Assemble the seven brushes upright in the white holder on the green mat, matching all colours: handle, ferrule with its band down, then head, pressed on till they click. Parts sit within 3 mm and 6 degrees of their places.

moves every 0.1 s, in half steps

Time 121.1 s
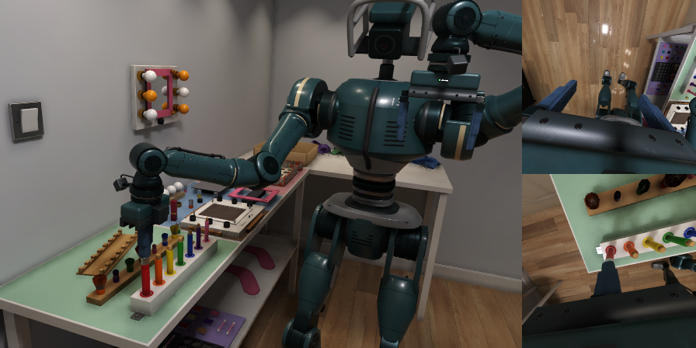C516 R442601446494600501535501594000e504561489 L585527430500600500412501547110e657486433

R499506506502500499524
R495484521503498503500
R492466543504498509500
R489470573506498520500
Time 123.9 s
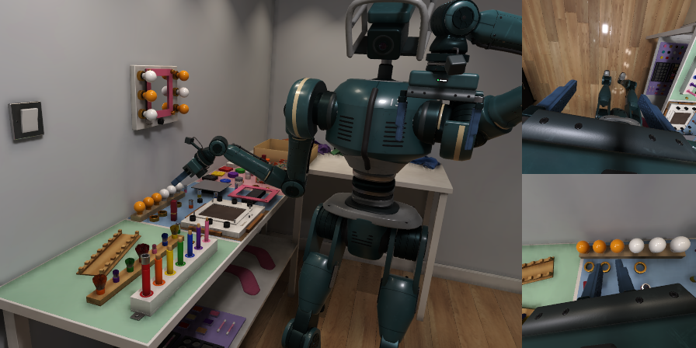C516 R427603593428569508510499599024e536596583 L584527430501600500412501547110e657486433

R500506613499494496500
R502506612499496496500
R500504611499496494500
R500506613501494494500
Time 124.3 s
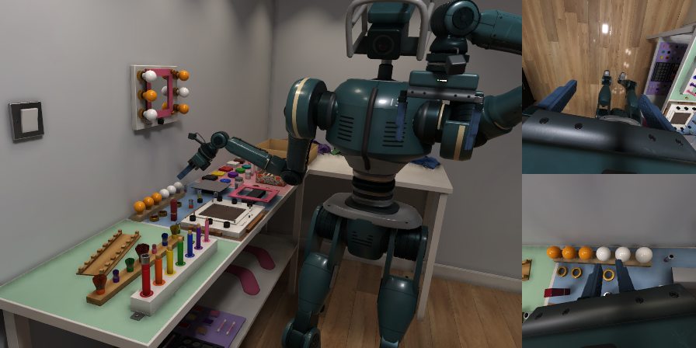C516 R428604616430572505506500600024e536589596 L584527430501600500412501547110e657486433

R500506611501494496500
R502506613499496496500
R500506609499496494500
R498518602500496492500
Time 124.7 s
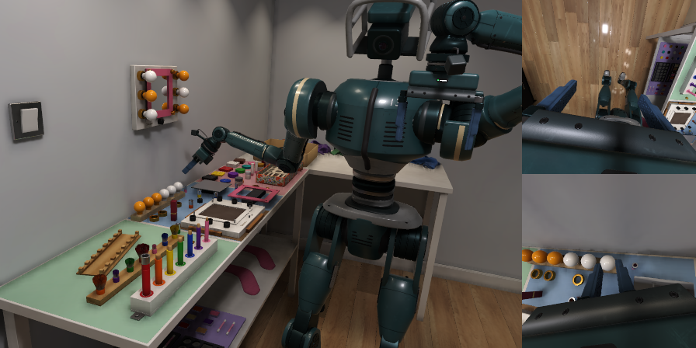C516 R428605637433574502503500600024e533580606 L584527430501600500412501547110e657486433

R497530588501496488500
R498542561502496476500
R498546533502498466500
R499550514501500463500
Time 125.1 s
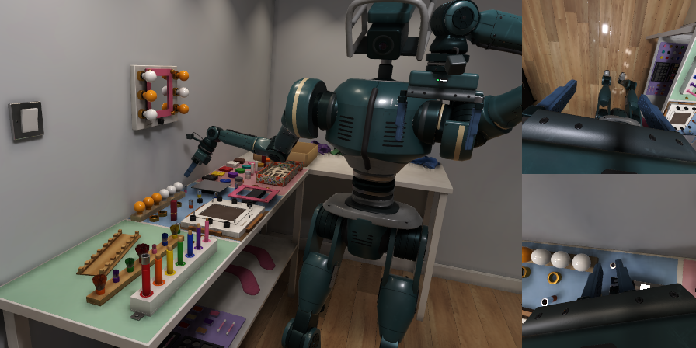C516 R427614650448585500499500600024e522572612 L584527430501600500412501547110e657486433

R498550508500502465500
R499542504501502471500
R500528502501500480500
R502514500500500490500
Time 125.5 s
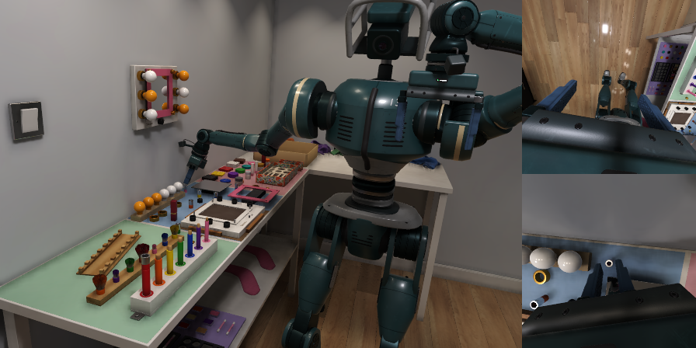C516 R427622651464593500500500600024e512567613 L584527430501600500412501547110e657486433

hold
hold
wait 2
R494506501
R490512500
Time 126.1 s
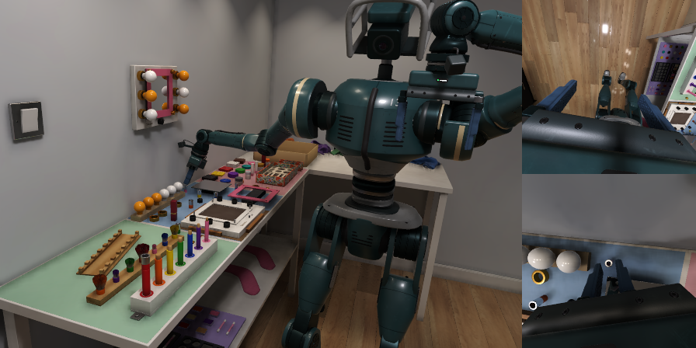C516 R427622651464593500500500600024e511566612 L584527430501600500412501547110e657486433

R492524498
R496532499
R500526500
R500512500
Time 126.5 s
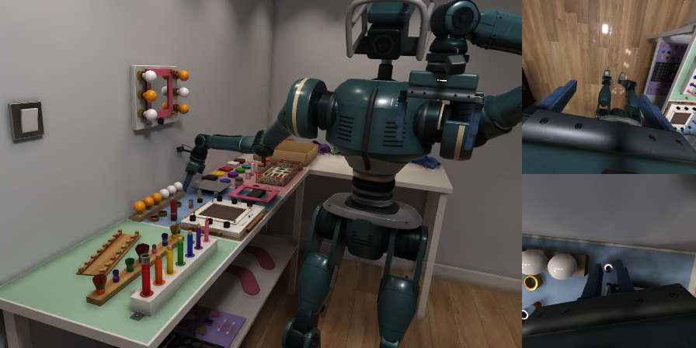C516 R426628651464593500500500600024e508567611 L584527430501600500412501547110e657486433

hold
hold
R500502500500500500476
hold
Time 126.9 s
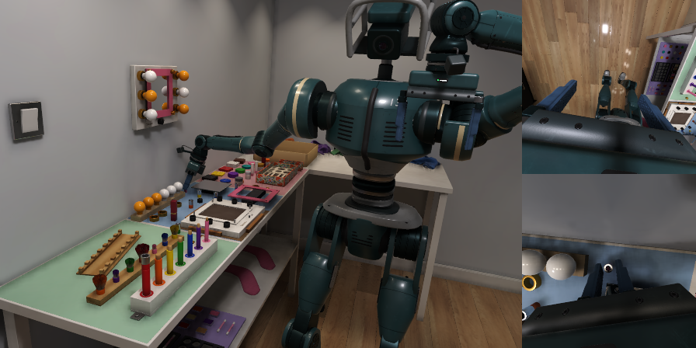C516 R426628651464593500500500600019e508568611 L584527430501600500412501547110e657486433

R500500500
hold
hold
hold
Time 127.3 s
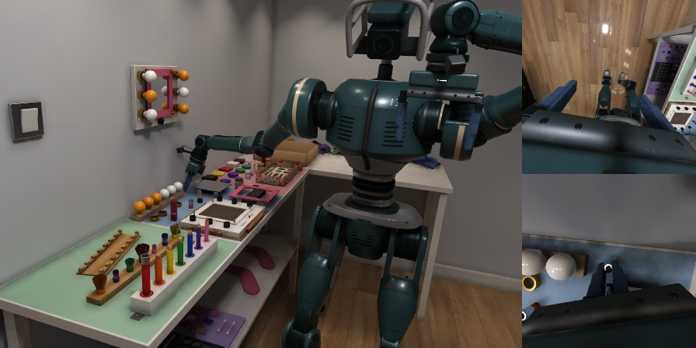C516 R426628651464593500500500600013e508568611 L584527430501600500412501547110e657486433

R500482500
R500460500500500502500
R502440500500500510500
R502430499501500523500
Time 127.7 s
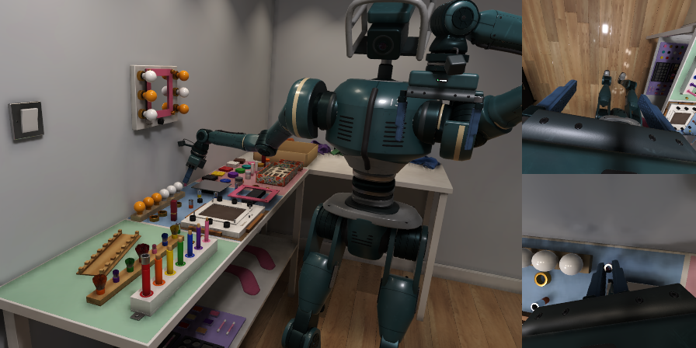C516 R426619651460592500500500600013e512567612 L584527430501600500412501547110e657486433

R503424495500500533500
R504428491499500537500e560534492
R506436483500496535500e555536484
R509448469501492529500e549530485
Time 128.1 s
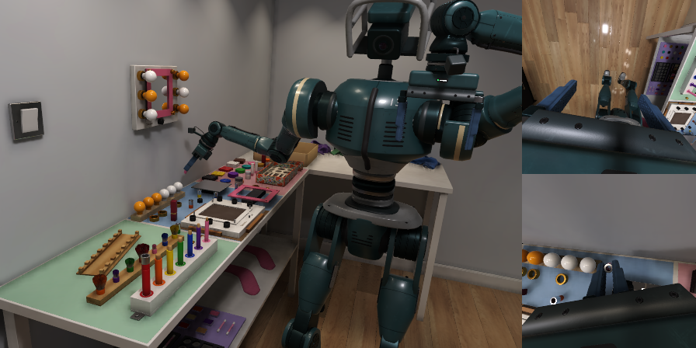C516 R427606649441581500499499600013e524573612 L584527430501600500412501547110e657486433

R516462450503480515500
R522476433504468501500
R527490422506462493500
R528496416506462491500
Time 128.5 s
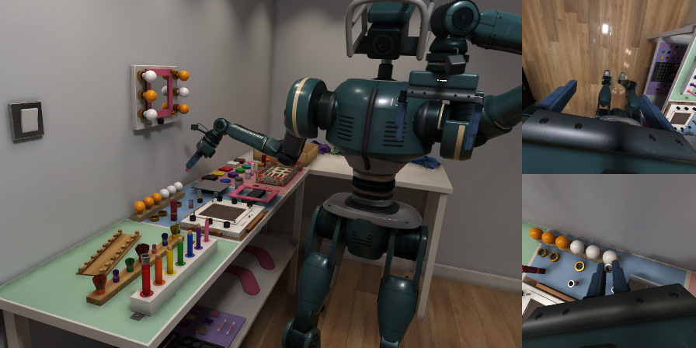C516 R432600634439579489477495597013e532575611 L584527430501600500412501547110e657486433

R529498412507462489500
R529498412507462489500
R531500413507462489500
R531498413506462491500
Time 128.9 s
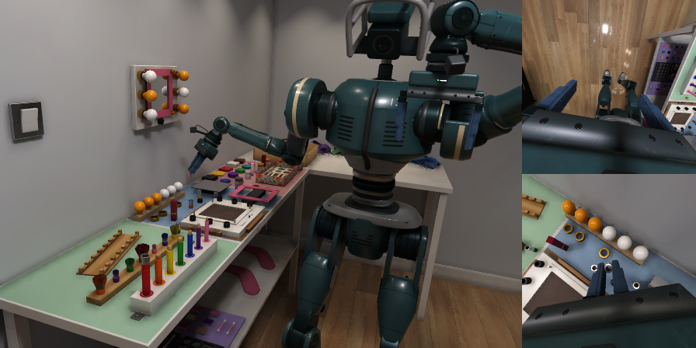C516 R438600616449584479452493587013e536574611 L584527430501600500412501547110e657486433

R531496413506462491500
R531498413506462491500
R533498415507462489500
R532496417507462489500
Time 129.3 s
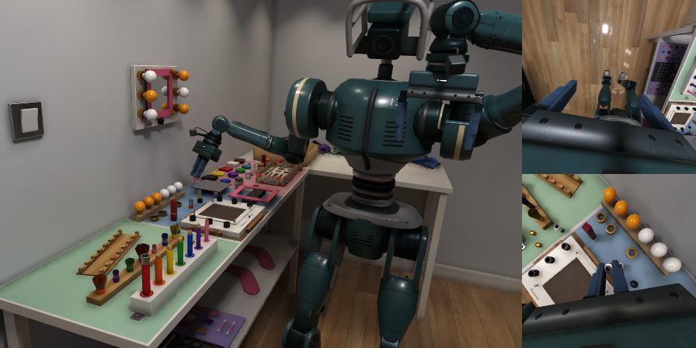C516 R445600598462588471429493571013e538573612 L584527430501600500412501547110e657486433

R530496417506462491500
R531496415506462491500
R530496417506462491500
R530496419507462489500
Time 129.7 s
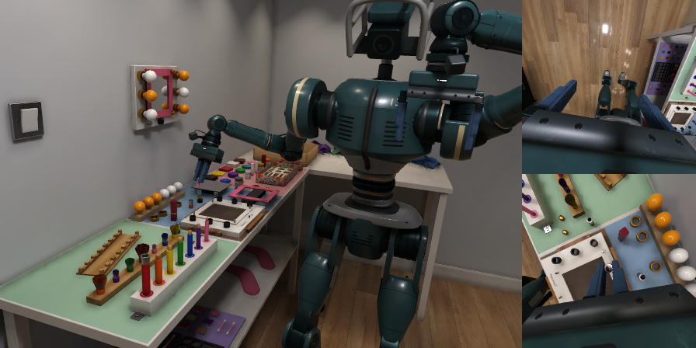C516 R450599583475591468415495552013e535571614 L584527430501600500412501547110e657486433

R529496421507462489500
R526496424506462491500
R525494420504462493500
R526492416501462496500
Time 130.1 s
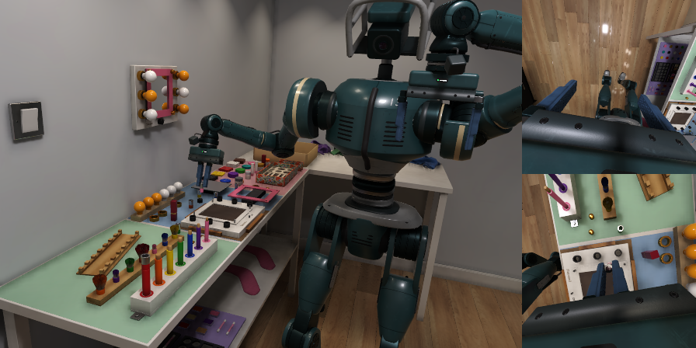C516 R456598566490594467403499526013e526568615 L584527430501600500412501547110e657486433

R524492415500462498500
R524492415500460500500
R523490415498460500500
R522490417498460500500
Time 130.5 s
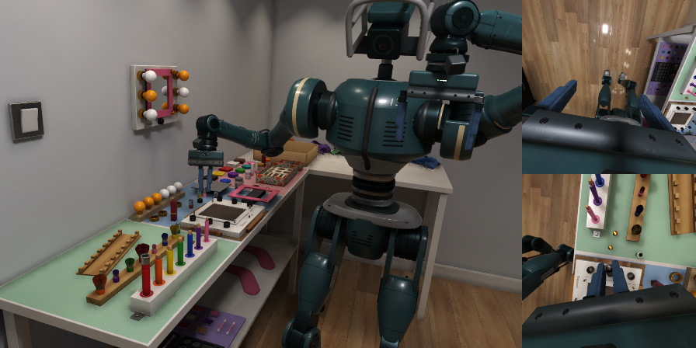C516 R461596546502594466400500494013e515567613 L584527430501600500412501547110e657486433

R520490418498462500500
R517490420498462500500
R517490420498460500500
R519490422498460500500
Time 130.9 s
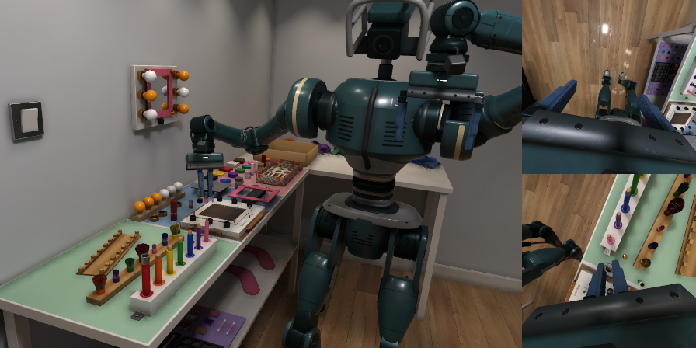C516 R465594529512594468406500466013e500565608 L584527430501600500412501547110e657486433

R517492428498462500500
R515496438498466501500
R511506455498478500500
R507514471498490500500
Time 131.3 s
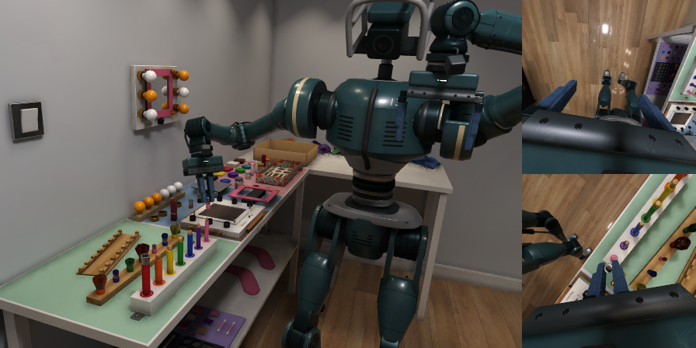C516 R467595517519594470415500448013e487560602 L584527430501600500412501547110e657486433

R503512486498496500500
hold
R498500500
hold
R500500500
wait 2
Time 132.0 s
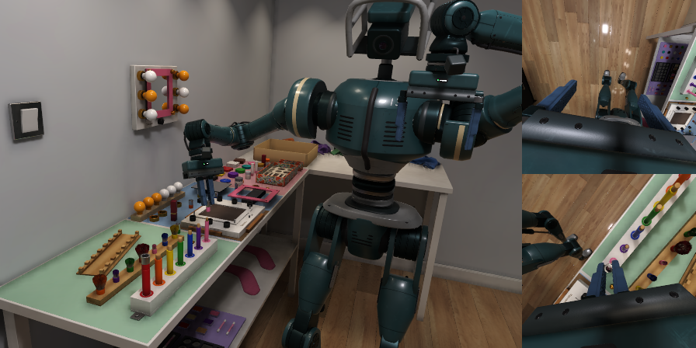C516 R467596516519593469415500447013e486560601 L584527430501600500412501547110e657486433

hold
R498512500
R497522497501500502500
R497524497
R499518498
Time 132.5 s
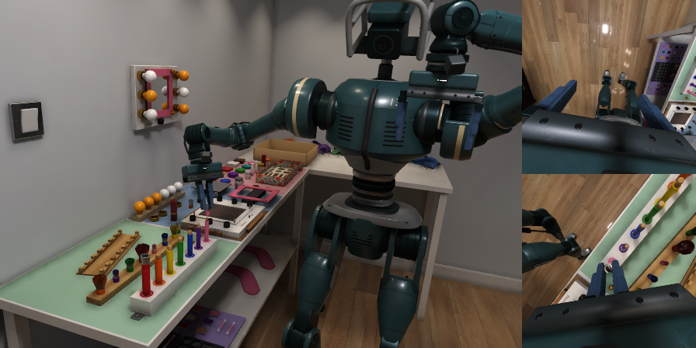C516 R467599516518594470415499447013e486560601 L584527430501600500412501547110e657486433

R500516500
R500516500
R500516500
R500516500
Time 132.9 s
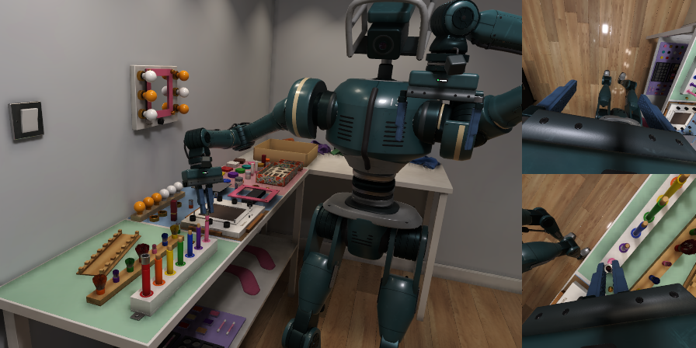C516 R467603516518594470415499447013e487561601 L584527430501600500412501547110e657486433

hold
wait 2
R500500500
hold
hold
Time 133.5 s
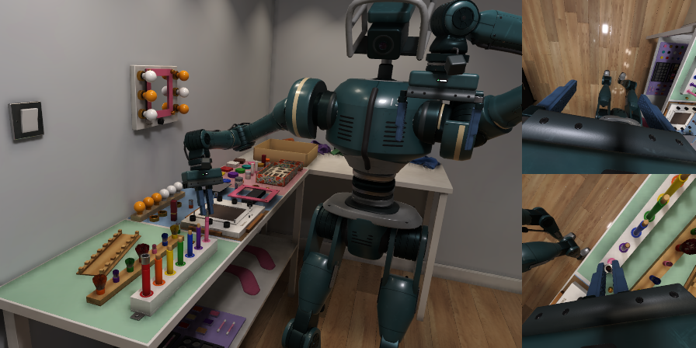C516 R467603516518594470415499447013e487561601 L584527430501600500412501547110e657486433

hold
R500500500500500500510
R500500500500500500508
hold
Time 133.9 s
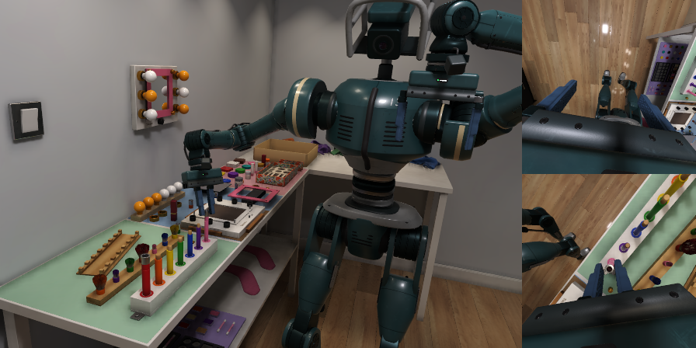C516 R467603516518594470415499447021e487561601 L584527430501600500412501547110e657486433

hold
hold
R500486498
R503470495
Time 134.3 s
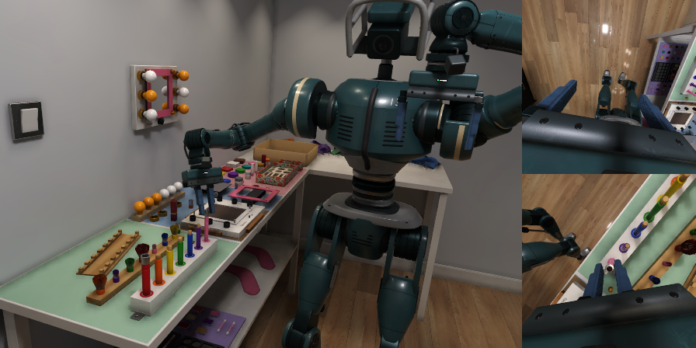C516 R467601516518594470415499447021e487561601 L584527430501600500412501547110e657486433

R501472496507500504500
R500488500518500511500
R499498504523500514500
R497500503523500514500
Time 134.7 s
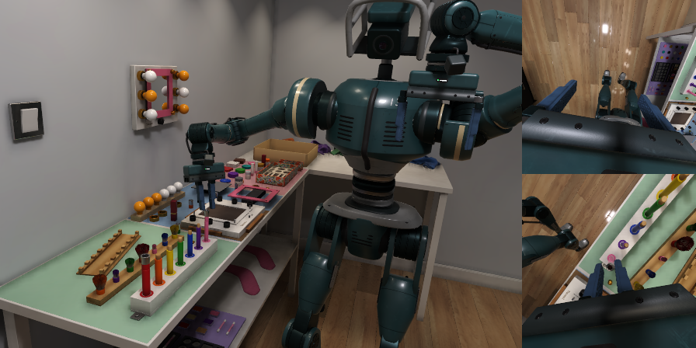C516 R467599515511598482415500447021e481556598 L584527430501600500412501547110e657486433

R497500505523500514500
R499500506523500514500
R500500502516500510500
hold
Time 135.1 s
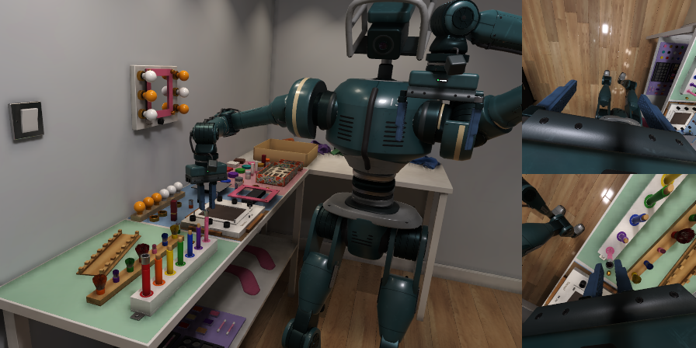C516 R467599516503600495415500447021e474547594 L584527430501600500412501547110e657486433

R500500500502500500500
R500498500500500500479
hold
R500500500
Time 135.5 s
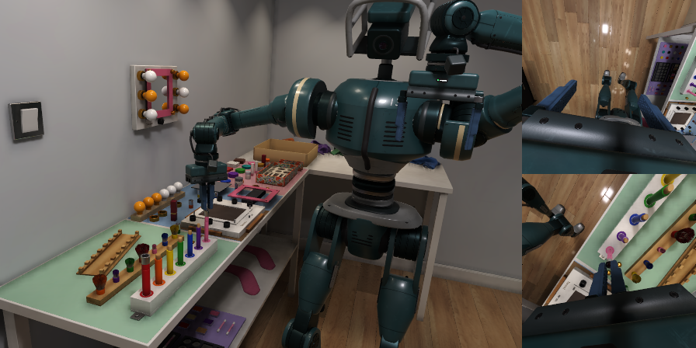C516 R467598516502600496415500447004e473546593 L584527430501600500412501547110e657486433

hold
hold
R500508500
R500518500
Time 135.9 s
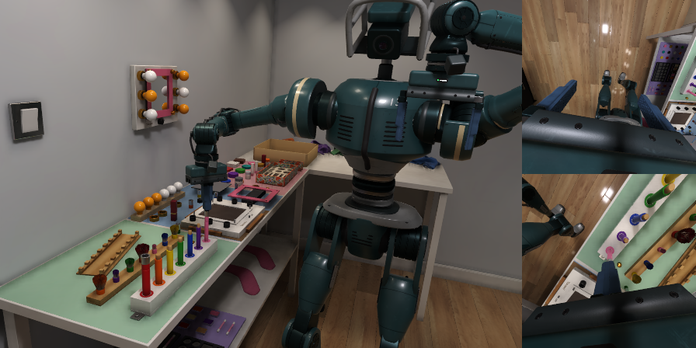C516 R467600516502600495415500447000e473547593 L584527430501600500412501547110e657486433

R500524500
R501528502
R501532502
hold
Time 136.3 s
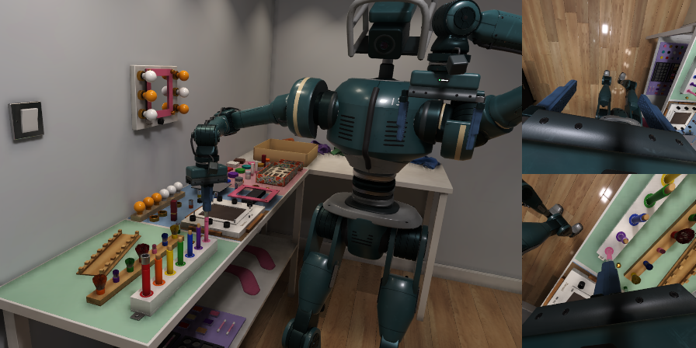C516 R466600516501600495415498447000e473546593 L585527430500600500412501547110e657485433

hold
hold
hold
R501512504
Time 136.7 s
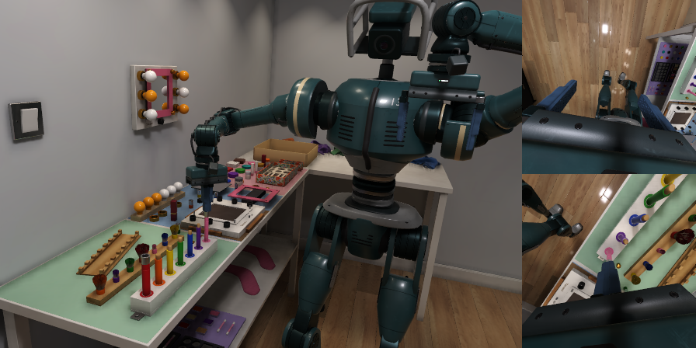C516 R467600516501600495415498447000e473546593 L585527430501600500412501547110e657486433

R501494506501502496525
R493476519499506496500
R487462538498512500500
R479476563496524499500
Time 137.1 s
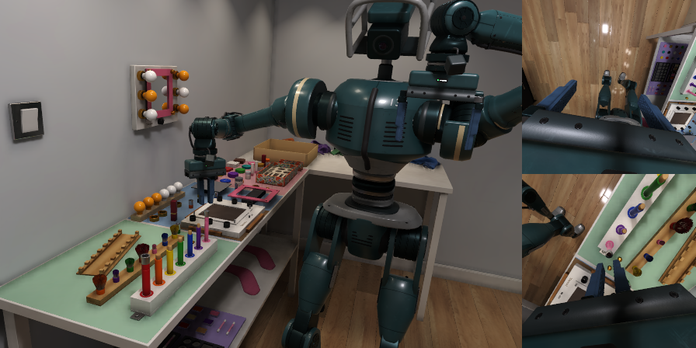C516 R465595521502600494412499452021e477551596 L584527430501600500412501547110e657486433

R470500581496534499500
R465514594496538499500
R464516600496538499500
R465516603496540499500
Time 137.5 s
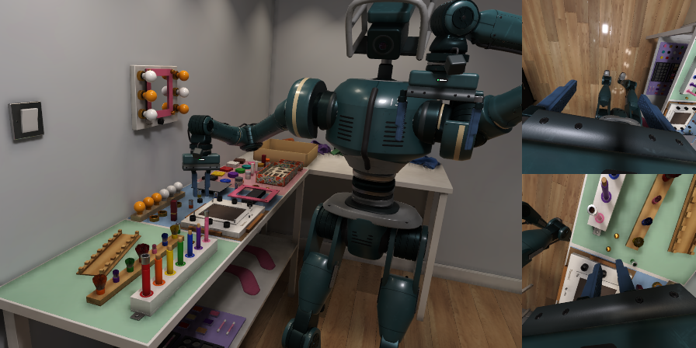C516 R458597541502599490403499477025e495562606 L584527430501600500412501547110e657486433

R467516601496540499500
R472516600496540499500
R478514600496538499500
R487514598498538500500
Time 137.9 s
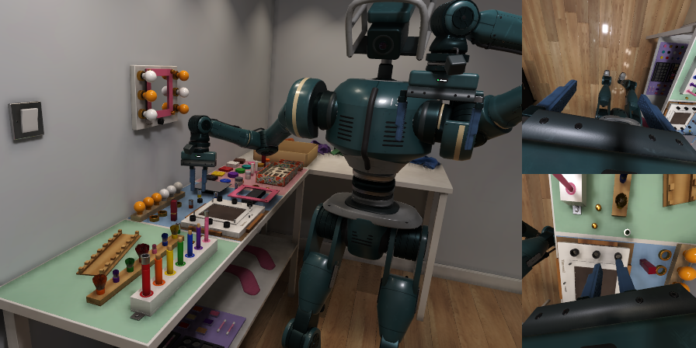C516 R454600559500599486400500502025e510566612 L584527430501600500412501547110e657486433

R493512597498538500500
R499510588498538501500
R503508581500538502500
R508508578500538502500
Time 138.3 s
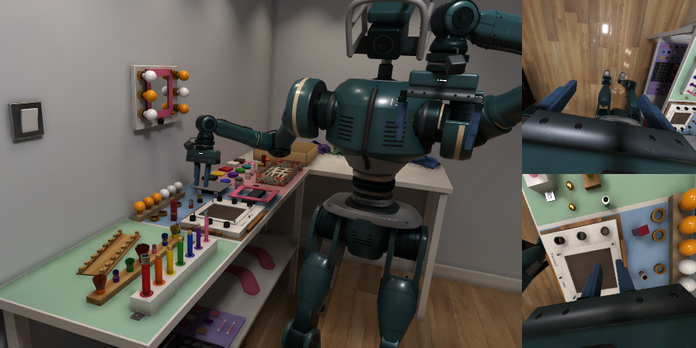C516 R453602578495599485404500529025e523568614 L584527430501600500412501547110e657486433

R510508577500538502500
R514508577500540502500
R518506578500540502500
R524506580500538502500
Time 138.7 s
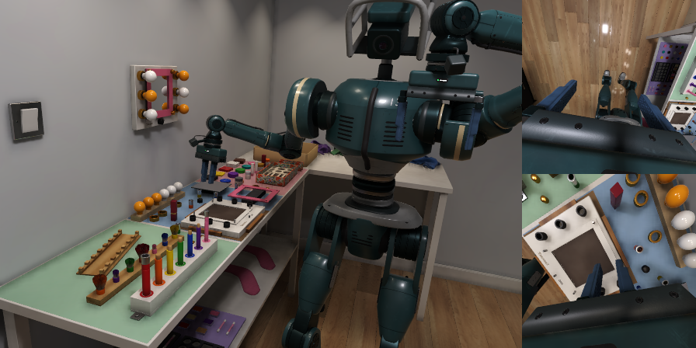C516 R457603597489599487419498558025e534569615 L584527430501600500412501547110e657486433

R524506580500538502500
R526506580500538502500
R526506580498538501500
R526504578497538503500
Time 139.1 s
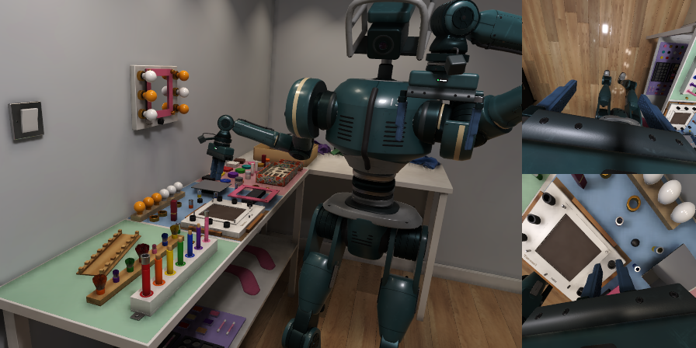C516 R463604613484598489437498578025e544569614 L584527430501600500412501547110e657486433

R526504580500538502500
R527506583500540502500
R526506580500540502500
R526506580500538502500
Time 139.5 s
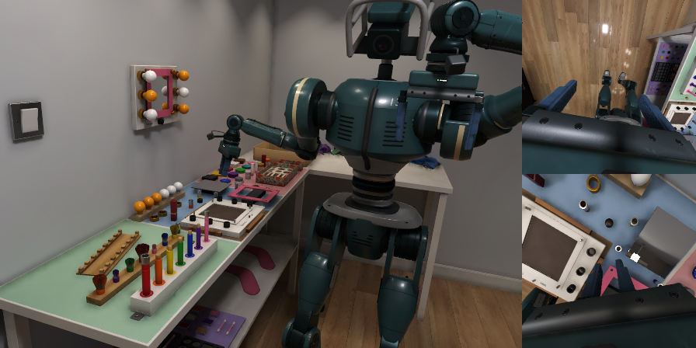C516 R468605630480598493462498592025e550569613 L584527430501600500412501547110e657486433

R528504581500538502500
R526504580500538502500e507504496
R528506581500538502500e497518489
R528506581500538502500e492514492
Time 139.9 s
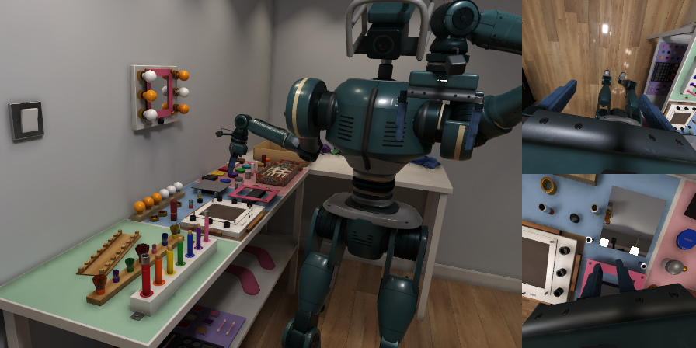C516 R475606647477597498488499599025e551570612 L584527430501600500412501547110e657486433

R528508581500538502500e494502499
R525512576500540502500
R521522567498536500500
R516546551499526496500
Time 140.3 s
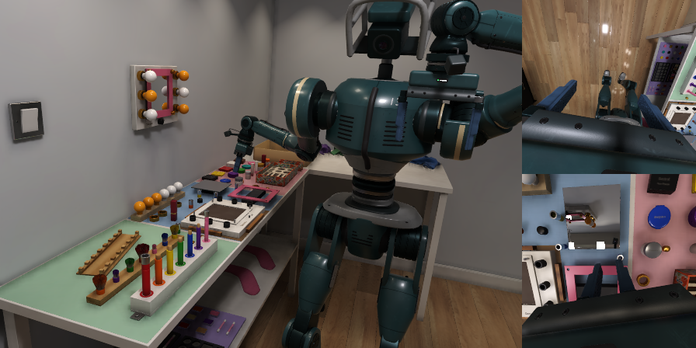C516 R480610662477597503515500599025e550570612 L584527430501600500412501547110e657485433

R511566538498514489500
R506568518498506489500
R501552506500500492500
R500528500
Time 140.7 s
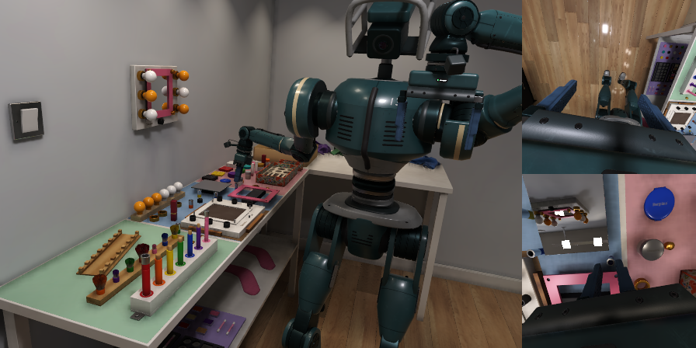C516 R481622666483599503519500598025e546571613 L584527430501600500412501547110e657485433

R500510500
hold
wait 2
R498504501
R497510505500502500500
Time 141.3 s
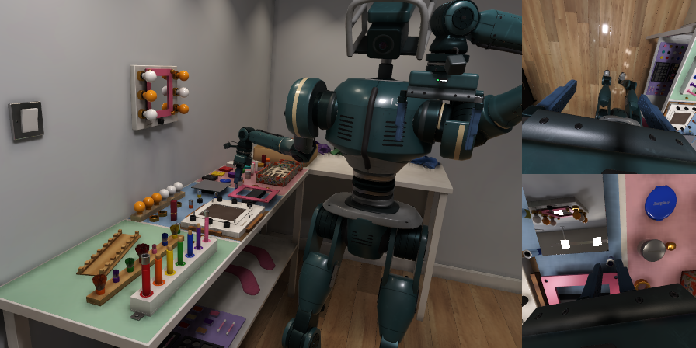C516 R481623666483599503518500598025e545571612 L584527430501600500412501547110e657485433

R497524503
R498532501
R498526500
R500512500
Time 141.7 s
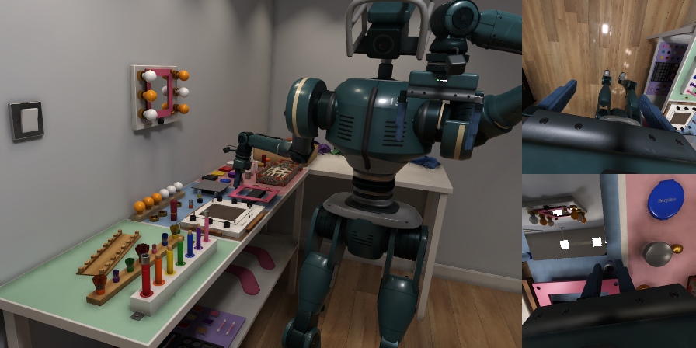C516 R480628666483599503519500598025e543572612 L584527430501600500412501547110e657485433

R500504500
hold
R500500500500500500475
hold
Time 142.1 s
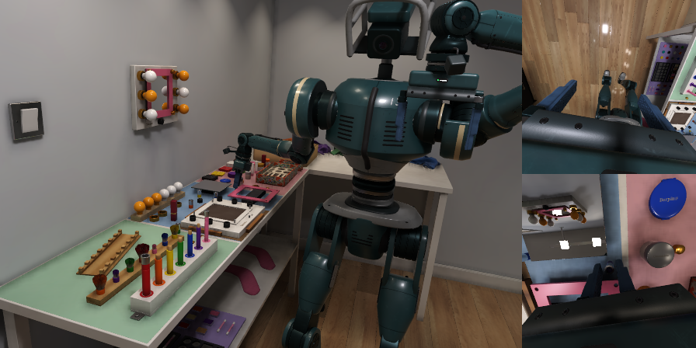C516 R480628666483599503519500598022e543572612 L584527430501600500412501547110e657485433

hold
hold
hold
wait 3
R502482500
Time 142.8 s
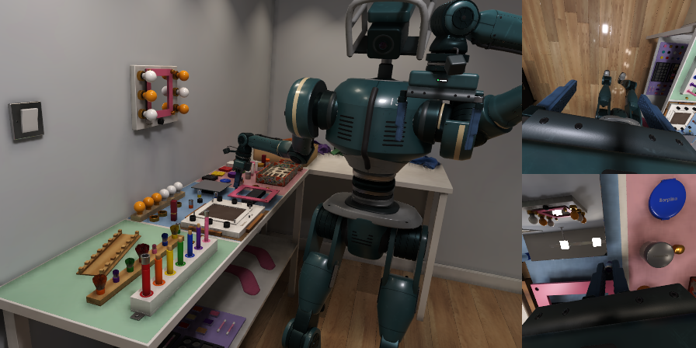C516 R480628666483599503519500598014e543572612 L584527430501600500412501547110e657485433

R502458500
R500426500501500504500
R499408496500498508500
R494400484502494511500e521486507
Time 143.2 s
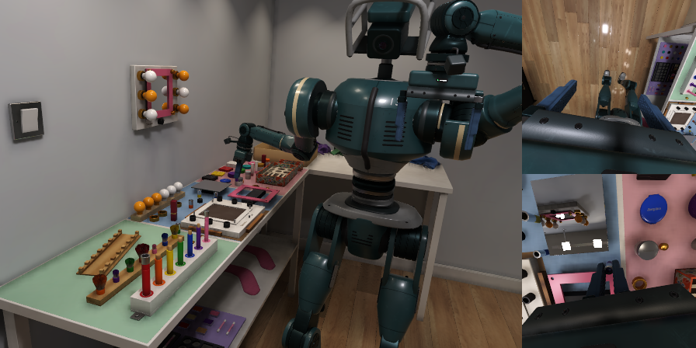C516 R480615666480598504519500598014e547569614 L584527430501600500412501547110e657485433

R488412464500488510500
R478436439498478510500
R472460419496468507500
R467478406497462505500
